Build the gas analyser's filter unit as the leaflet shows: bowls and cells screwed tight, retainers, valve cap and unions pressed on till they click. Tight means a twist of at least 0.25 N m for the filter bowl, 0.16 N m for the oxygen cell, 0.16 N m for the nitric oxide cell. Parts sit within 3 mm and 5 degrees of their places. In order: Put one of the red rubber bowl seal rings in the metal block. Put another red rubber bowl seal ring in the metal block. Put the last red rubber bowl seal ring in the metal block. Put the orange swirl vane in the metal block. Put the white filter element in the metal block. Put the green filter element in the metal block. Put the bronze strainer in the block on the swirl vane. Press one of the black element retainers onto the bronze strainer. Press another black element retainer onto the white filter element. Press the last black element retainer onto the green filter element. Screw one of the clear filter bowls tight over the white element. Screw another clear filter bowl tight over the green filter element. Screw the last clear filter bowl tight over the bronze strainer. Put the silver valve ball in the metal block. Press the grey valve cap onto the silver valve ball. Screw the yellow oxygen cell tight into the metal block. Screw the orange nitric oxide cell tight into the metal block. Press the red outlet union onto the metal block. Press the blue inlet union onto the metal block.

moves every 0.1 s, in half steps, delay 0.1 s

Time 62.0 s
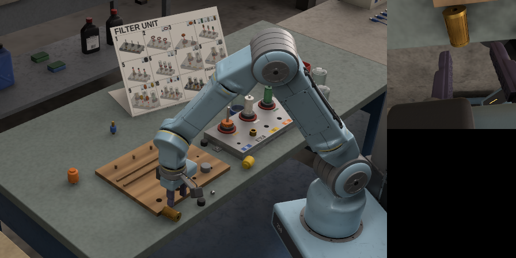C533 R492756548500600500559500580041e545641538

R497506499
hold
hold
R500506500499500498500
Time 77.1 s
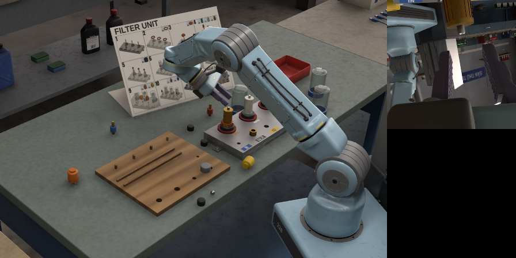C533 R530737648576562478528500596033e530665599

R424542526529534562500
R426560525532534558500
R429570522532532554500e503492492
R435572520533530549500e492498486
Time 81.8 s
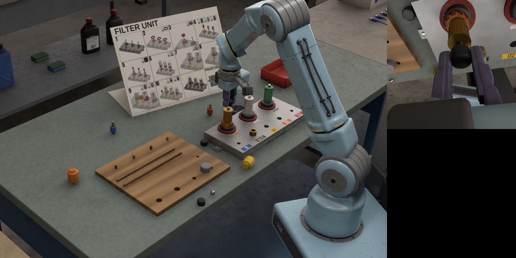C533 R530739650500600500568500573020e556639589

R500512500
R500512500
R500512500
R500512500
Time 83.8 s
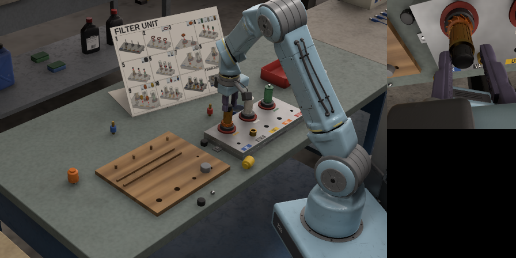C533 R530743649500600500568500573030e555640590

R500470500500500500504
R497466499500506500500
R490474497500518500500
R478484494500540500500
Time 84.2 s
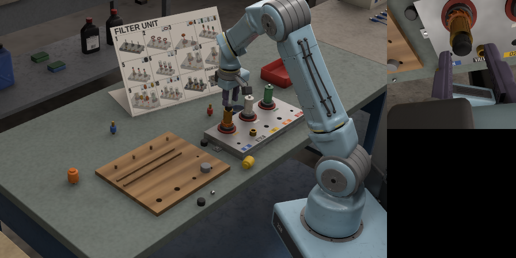C533 R529737649500600500571500571034e557639588

R469496487498562501500
R461502483498578501500
R457502485500586500500e449520471
R457514485500590500500e441526470
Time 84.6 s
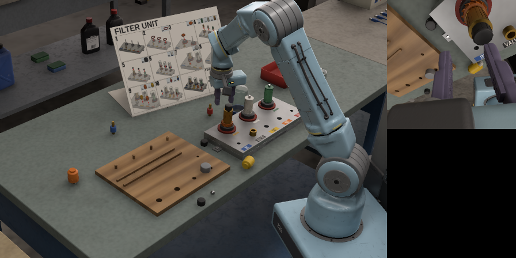C533 R522736646500600500596500529034e552640584

R459532484498592501500
R464556484498588501500
R468580485498582501500
R476592488500562500500
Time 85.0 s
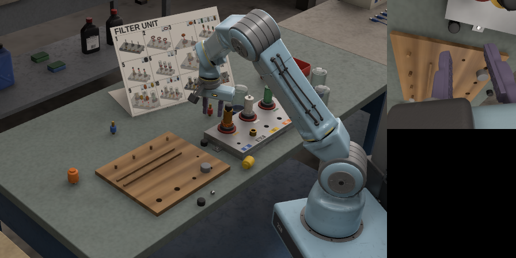C533 R514745643500600500593500463034e538647578

R486586491500540500500
R494560496500520500500
R497536499
R500516500
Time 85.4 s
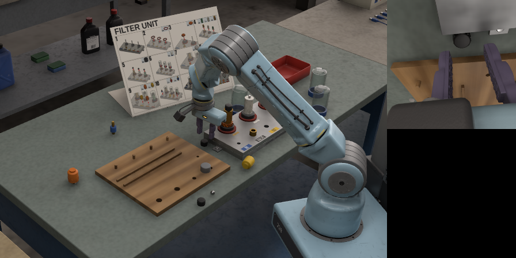C533 R511761641500600500580500440034e527657579

hold
hold
hold
R500514500
R502526499
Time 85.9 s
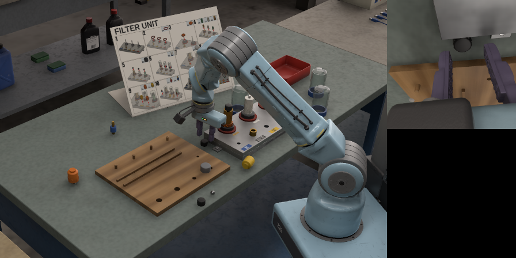C533 R511762641500600500580500440034e526658580

R502532499
R504528499
R504518499
hold
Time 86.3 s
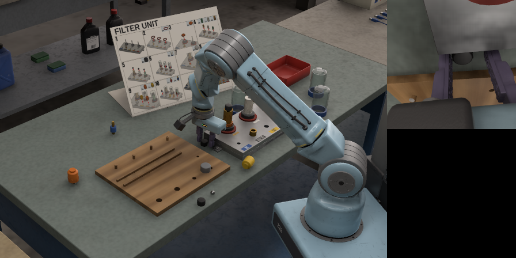C533 R512768641500600500580500440034e524661582

hold
R500500500500500500478
hold
hold
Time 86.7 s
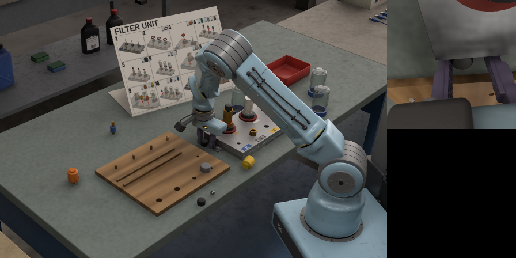C533 R512769641500600500580500440031e524662582

hold
hold
hold
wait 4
R500482500
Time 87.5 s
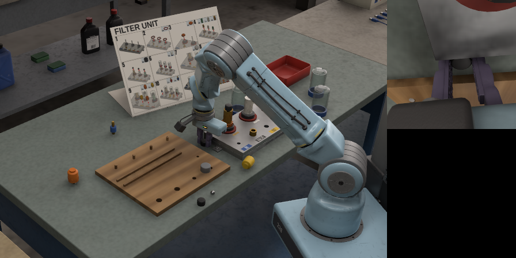C533 R512769641500600500580500440020e524662582

R500460500
R500430500
R503408503500498500500
R516394513500486500500
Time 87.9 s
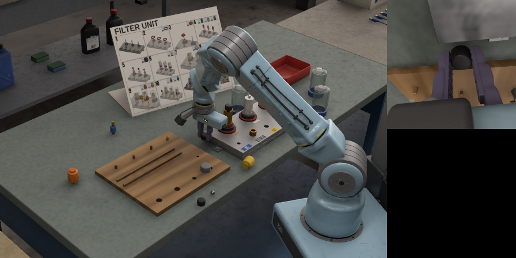C533 R512760641500600500580500440020e527657579

R533398528499472498500
R561416549500446500500
R584440565500426500500
R595468576500416500500
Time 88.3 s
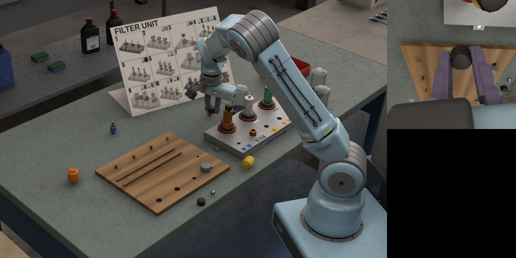C533 R519739647500600500592500460020e540646580

R595490576500414500500
R591500571502418499500
R586502565502426499500
R558512543502448499500
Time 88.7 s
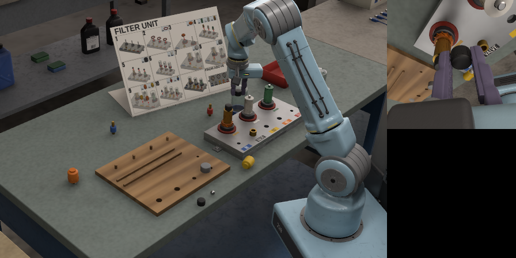C533 R539735663500600500598500521020e554642594

R529522523500472500500
R509518507
hold
R500500500502500499500
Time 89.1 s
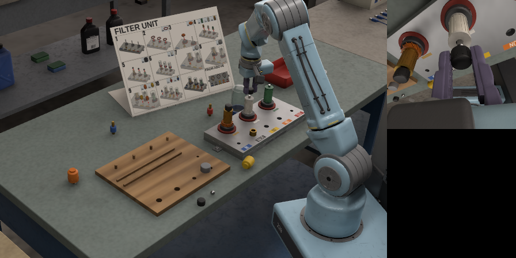C533 R547739670500600499589501546020e559644601

hold
hold
R500506500
R500510500
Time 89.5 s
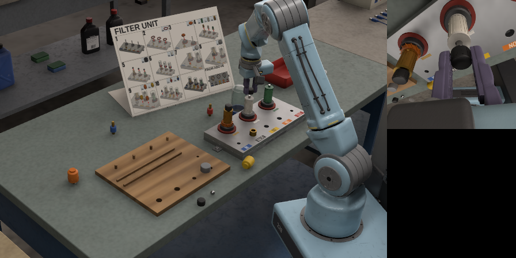C533 R547739670500600500589500546020e559644601

R498512501
R500512500
R500512500
R500512500
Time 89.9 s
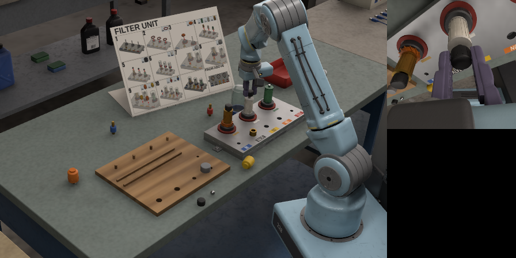C533 R547741670500600500589500546020e558644602

R500512500
R500512500
hold
hold
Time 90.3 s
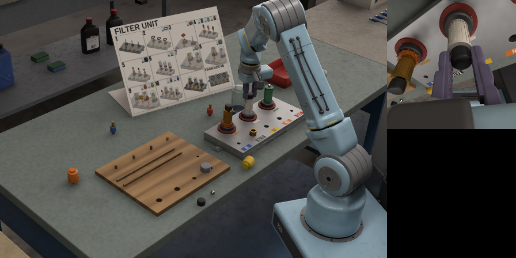C533 R547743670500600500589500546020e558645603

R500504500
R500502500
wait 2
R497502499500500500514
R497500499500500500510
hold
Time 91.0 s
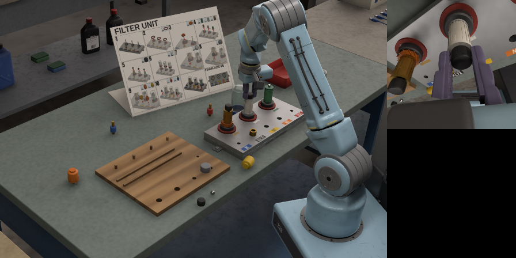C533 R547743670500600500589500546024e558645603

hold
R500500500
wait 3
R500484500
R499468498500500500503
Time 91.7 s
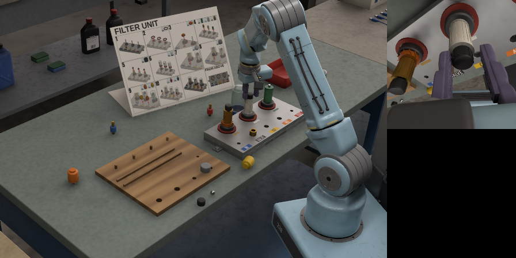C533 R547743670500600500589500546031e557645603

R496464491
R491470478497500499500
R480482445
R466494415495498498500
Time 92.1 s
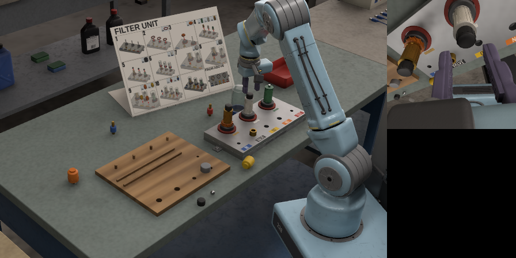C533 R546736666500600499589500546034e559642599

R458500394495498498500
R455502387495498498500
R456500384495498498500
R454500380495500498500
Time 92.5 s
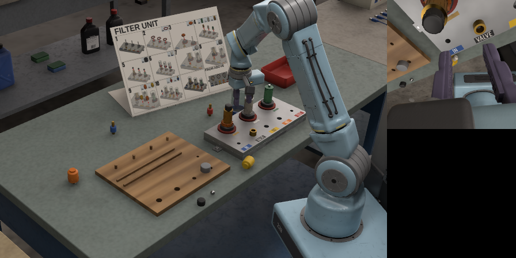C533 R537736643502600496588500547034e560636585

R454500380494500496500
R455500382494498496500
R454500385493498499500
R455502382493498499500
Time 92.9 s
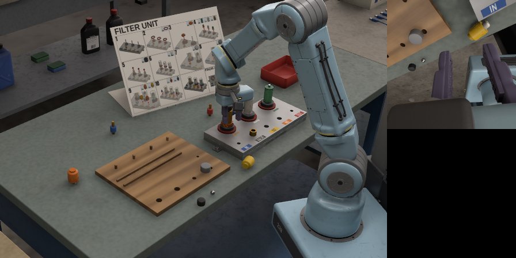C533 R528736617504600493588500547034e562632572

R455510382495498498500
R453522383495498498500
R452550381493500499500e458514461
R453578383492500497500e431528463
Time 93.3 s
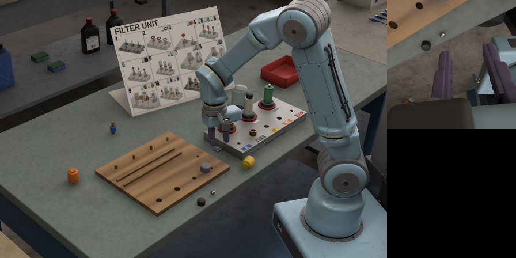C533 R518739591506599489588500548034e563630563

R456594390494498496500
R461590403495498498500
R472566431
R485540463
